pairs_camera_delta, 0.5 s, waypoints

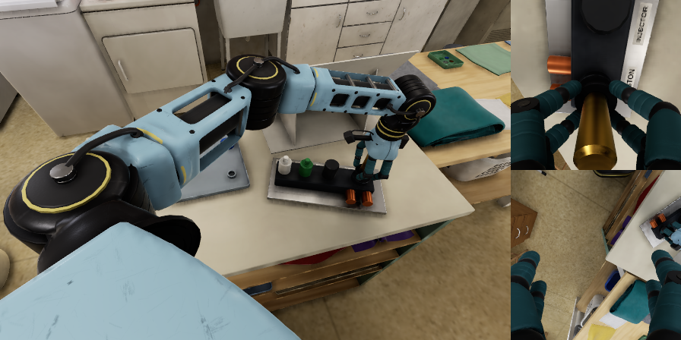R 475 -38 166, 0 62 79, -69 -57 44, 112, tips 19 -66 131, 19 66 131, -19 66 131, -19 -66 131. L 288 -1 643, -2 61 79, 8 -79 61, 27, tips 19 21 131, 19 -22 131, -19 -20 130, -19 19 131. Base. Head 46 52. Camera 597, 0 -61 -79

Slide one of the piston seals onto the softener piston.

R: position x=+0 y=+0 z=+0 rotation rx=-0.1 ry=+0.0 rz=+0.0 | L: position x=+0 y=+10 z=+12 rotation rx=+0.2 ry=+0.2 rz=-0.2 grip=-15 thumb thumb_x=-1 thumb_y=-10 thumb_z=-3 index index_x=+2 index_y=+16 index_z=-5 middle middle_x=+2 middle_y=+12 middle_z=-4 ring ring_x=+2 ring_y=-11 ring_z=-4 | base forward=+0 left=+0 turn_left=+0.0 | head pan=-0.1 tilt=+0.0
